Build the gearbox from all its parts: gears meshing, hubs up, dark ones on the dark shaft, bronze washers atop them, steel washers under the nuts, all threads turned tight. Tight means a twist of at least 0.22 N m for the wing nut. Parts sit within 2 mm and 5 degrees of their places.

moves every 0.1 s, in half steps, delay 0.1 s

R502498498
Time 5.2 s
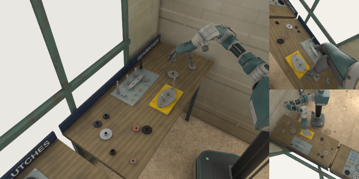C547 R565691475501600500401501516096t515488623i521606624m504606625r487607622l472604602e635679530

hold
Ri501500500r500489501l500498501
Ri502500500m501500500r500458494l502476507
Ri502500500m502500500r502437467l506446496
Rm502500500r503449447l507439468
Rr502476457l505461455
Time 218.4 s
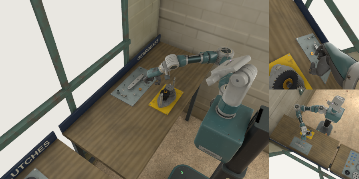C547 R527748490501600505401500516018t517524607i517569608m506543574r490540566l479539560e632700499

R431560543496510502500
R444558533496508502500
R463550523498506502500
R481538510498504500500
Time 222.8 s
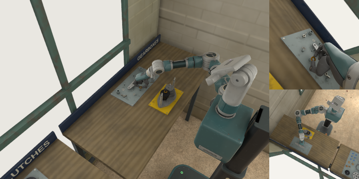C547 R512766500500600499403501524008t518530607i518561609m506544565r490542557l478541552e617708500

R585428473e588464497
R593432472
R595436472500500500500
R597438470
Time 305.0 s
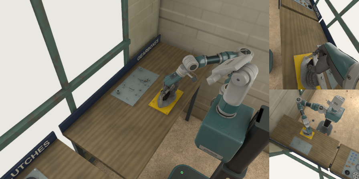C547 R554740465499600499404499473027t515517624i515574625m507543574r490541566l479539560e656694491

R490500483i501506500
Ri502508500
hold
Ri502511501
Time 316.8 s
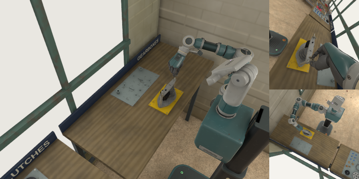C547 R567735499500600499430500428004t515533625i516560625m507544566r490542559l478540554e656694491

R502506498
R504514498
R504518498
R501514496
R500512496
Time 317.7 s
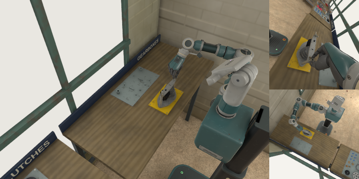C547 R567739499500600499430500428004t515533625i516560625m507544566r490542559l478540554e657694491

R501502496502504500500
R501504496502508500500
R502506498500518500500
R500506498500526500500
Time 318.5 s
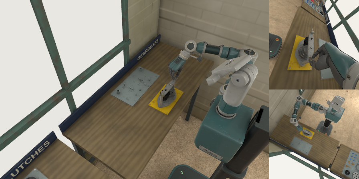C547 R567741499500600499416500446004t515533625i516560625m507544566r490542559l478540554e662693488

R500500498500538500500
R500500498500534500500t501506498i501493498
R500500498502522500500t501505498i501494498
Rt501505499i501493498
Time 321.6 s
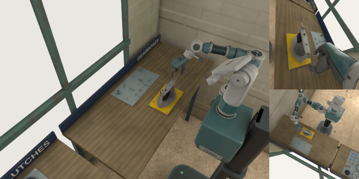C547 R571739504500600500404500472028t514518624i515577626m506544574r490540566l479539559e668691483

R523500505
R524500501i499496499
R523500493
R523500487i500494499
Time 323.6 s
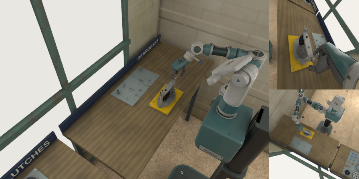C547 R570740499500600500404500472028t515518624i516578626m506544574r490540566l479539559e669690483

R505498522i499501500
R510498519i499499499
R516498514i499497499
R519500510i500496499
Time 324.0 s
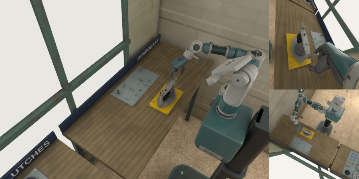C547 R570740504500600500404500472030t514518624i515582626m506544574r490540566l479539559e668691483

R523500505i500495500
R524500499i500494500
R523498491i501493500
R522498485i501492500
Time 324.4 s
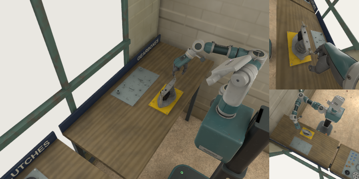C547 R574740506500600500404500472030t514518624i514581625m506544574r490540566l479539559e671690481

R518500482i501492500
R515500476i501492500e516500486
R509500473e509502491
R502500471i502495499e507502493
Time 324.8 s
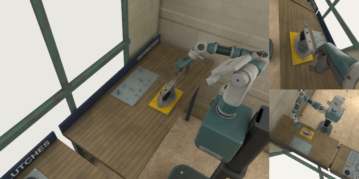C547 R577740504500600500404500473028t514518624i514577625m506543574r490540566l479539559e674689478

R495500472
R489500473i501500500
R483498478i500503501
R480500484i500505501
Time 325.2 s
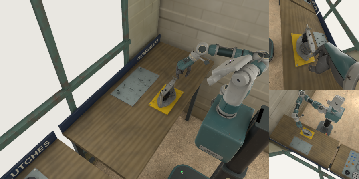C547 R578740499500600500404500473024t514518624i516570624m506543574r490540566l479539559e675689477

R481500490i500506501
Ri500506501
Ri499507501
Ri499507500
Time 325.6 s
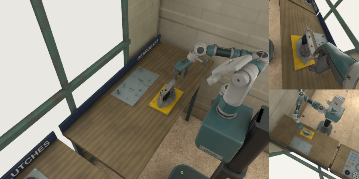C547 R575740497500600500404500473025t515518624i516571625m506543574r490540566l479539559e673689479

Ri499507500
hold
Ri499505500
hold
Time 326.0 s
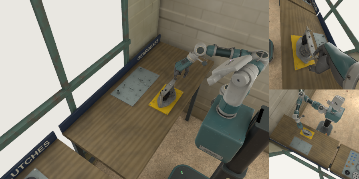C547 R575740497500600500404500472027t515518624i515576625m506544574r490540566l479539559e673689479

hold
hold
hold
hold
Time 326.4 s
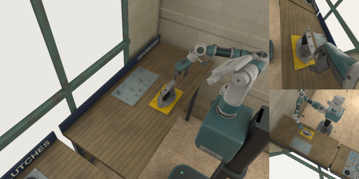C547 R575740497500600500404500472028t515518624i515577625m506544574r490540566l479539559e673689479

R490498499
R482498500
R478498505
R481500508
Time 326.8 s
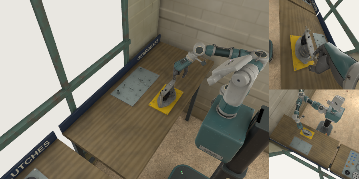C547 R573740497500600500404500472028t515518624i515577625m506544574r490540566l479539559e672690480

R486500514
R488500516i499502500
R494500519
R498500520i499500500
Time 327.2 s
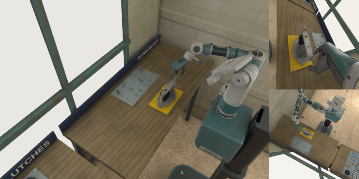C547 R570740500500600500404500472028t514518624i515579625m506544574r490540566l479539559e669691483

R506498519
R510498517i499498500
R516498514
R519500510i500497500
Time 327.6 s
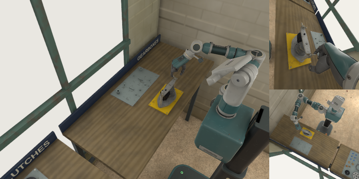C547 R571740504500600500404500472029t514518624i514580626m506544574r490540566l479539559e668691483

R523500503i500496500
R522500499i500495500
R521500493i501494500
R521500487i501493499
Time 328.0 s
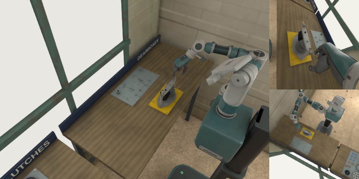C547 R575740506500600500404500472029t514518624i514580626m506544574r490540566l479539559e671690481

R520500481i501492499
R515500478i501492499
R509498475
R503498473
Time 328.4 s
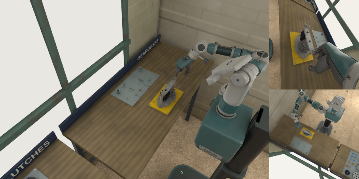C547 R578740504500600500404500473027t514518624i514576625m506543574r490540566l479539559e674689478

R497500472i501497500
R493500473i501499500
R487500477i501501501
R484500482i501503501
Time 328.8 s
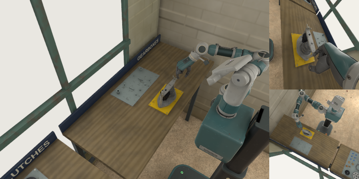C547 R578740499500600500404500473024t514518624i515570624m506543574r490540566l479539559e675688477

R478500487i501505501
R477500491i500506501
R475500497i500507501
R478500505i499508500
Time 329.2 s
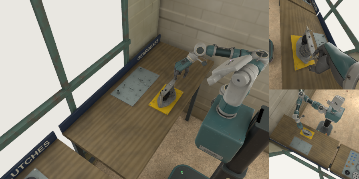C547 R574740497500600500404500472025t515518624i516572625m506544574r490540566l479539559e673689479

R481500510
R484500514i498506500
R488500518i498505500
R492498519
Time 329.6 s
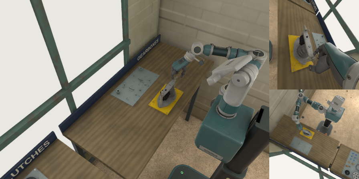C547 R570740499500600500404500472028t515518624i516577625m506544574r490540566l479539559e670690482

R500498520
R504498520i499500500
R510500517
R514500514i499497500
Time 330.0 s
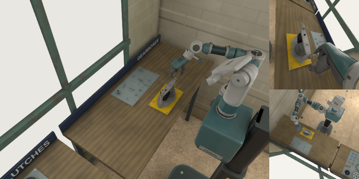C547 R570740503500600500404500472030t515518624i515581625m506544574r490540566l479539559e668691483

R519500510i500496500
R523500505i500495500
R524500499i500494500
R521500493i500493500
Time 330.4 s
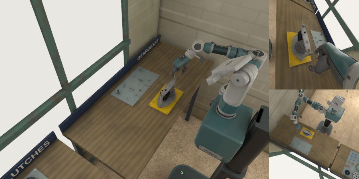C547 R574740506500600500404500472030t514518624i514581626m506544574r490540566l479539559e670690482

R513498492i501493500
Ri501492499
hold
Ri501493499
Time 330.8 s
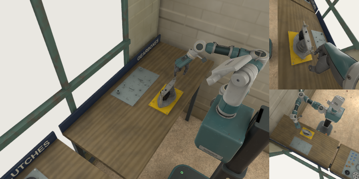C547 R576740505500600500404500473028t514518624i514578626m506544574r490540566l479539559e672689480

hold
hold
Ri501496500
hold
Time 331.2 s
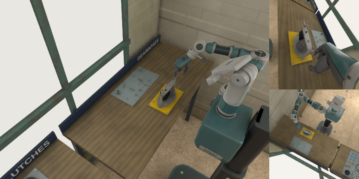C547 R576740505500600500404500473027t514518624i514575625m506543574r490540566l479539559e672689480

hold
R507500491i501497500
R512500484
R514498480i501498500
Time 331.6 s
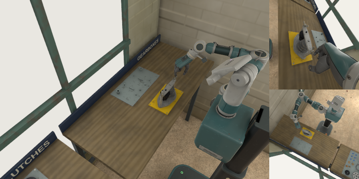C547 R576740505500600500404500473027t514518624i515575625m506543574r490540566l479539559e672689480

R511498478
hold
hold
Ri501499500
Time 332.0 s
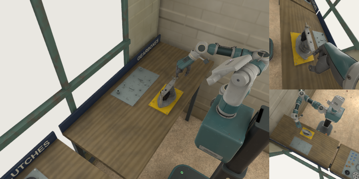C547 R578740502500600500404500473026t514518624i515575625m506543574r490540566l479539559e675688478

hold
Ri501500500
R499500490
R498500484i501501500e504506498
R497500478
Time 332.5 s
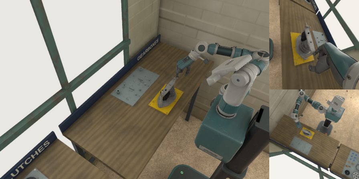C547 R578740502500600500404500473026t514518624i515574625m506543574r490540566l479539559e675688478

R493500477
R491500479i501501500
Ri501503500
hold
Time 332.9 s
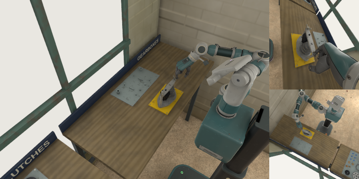C547 R577740499500600500404500473026t514518624i516573625m506544574r490540566l479539559e675689478

Ri500506501
Ri499507501
Ri499507501
R491500495i499507501
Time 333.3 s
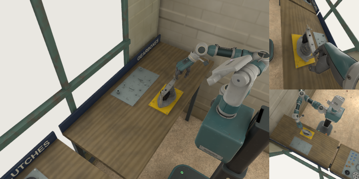C547 R577740498500600500404500473026t515518624i516573625m506544574r490540566l479539559e675689478

R483500492i499507501
R477500493i499508500
R475500495
R481500496i499511500
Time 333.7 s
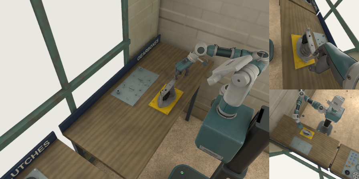C547 R576740498500600500404500473025t515518624i515573626m506544574r490540566l479539559e674689479

Ri499513501
Ri499515501
Ri499516501
Ri499517501
R488500498i498518500
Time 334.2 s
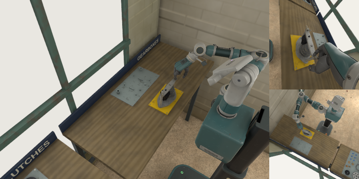C547 R574740497500600500404500473024t515518624i516570625m506544574r490540566l479539559e673689480

R484500500i498519500
R482500500i498519500
Ri498521500
Ri498522500
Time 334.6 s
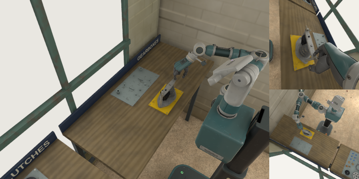C547 R574740497500600500404500472024t515518624i516571625m506544574r490540566l479539559e672690480

Ri498524500
Ri497525499
R488500499
R494500497i497526499
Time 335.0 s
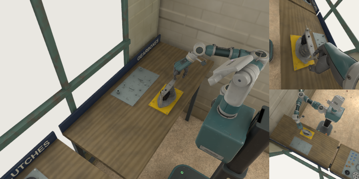C547 R574740498500600500404500472025t515518624i516571625m506544574r490540566l479539559e672690481

R498500496i497527499
R501498496i497527498
R502492498
R500482500
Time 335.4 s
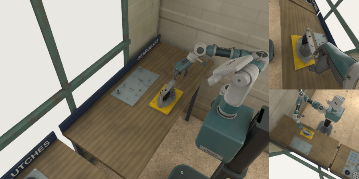C547 R575740497501600500404500472029t515518624i515579626m506544574r490540566l479539559e673689479

R494472501i498518498
R492468501i497514498
R492474501i497509499
R498486500i501486501
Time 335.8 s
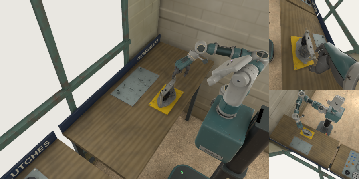C547 R574736497500600500404500472038t514518624i513597624m506544574r490540566l479539559e673689479

Ri502481502
Ri502483501
hold
hold
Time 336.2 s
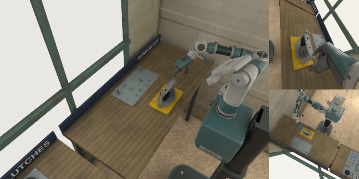C547 R575735497500600500404500472028t515518624i514578625m506544574r490540566l479539559e673689479

R500486496t500495500i500504500
R502470498t500489500i500510500
R512456499t500487500i500512500
R527450503
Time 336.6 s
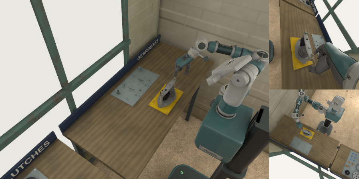C547 R575731497500600500404500472038t514511625i515584626m506544574r490540566l479539559e673689479

R551444508
R572446511
R580454512e541500457
R574468511e534502462
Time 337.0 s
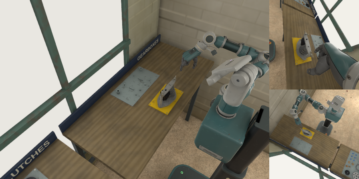C547 R586721500500600500404500473048t515504624i515589625m506544574r490540566l479539559e678688474

R551486508e523502473
R531500504e514498482
R512506501e507500491
hold
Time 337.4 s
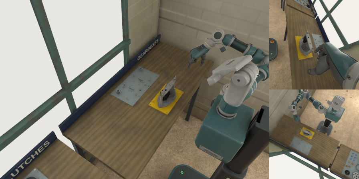C547 R596718501500600500404500473048t515504624i515589625m506544574r490540566l479539559e684688468

hold
hold
hold
hold
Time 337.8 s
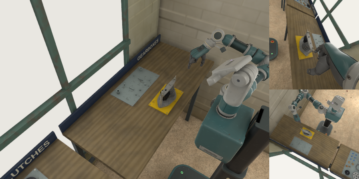C547 R596719501500600500404500472048t515504624i515589625m506544574r490540566l479539559e684688468

R498500498
hold
hold
hold
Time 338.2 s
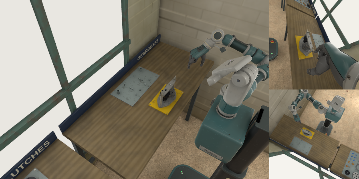C547 R595719501500600500404500472048t515504624i515589625m506544574r490540566l479539559e684688468

done
